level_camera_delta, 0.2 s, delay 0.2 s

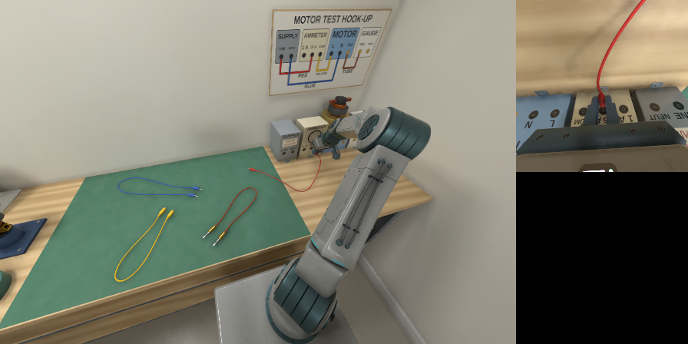R 301 547 719, -14 87 48, -96 1 -30, 12. Base. Camera 610, 0 70 72, 100 0 0

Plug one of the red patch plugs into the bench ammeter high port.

R497499511500500500488
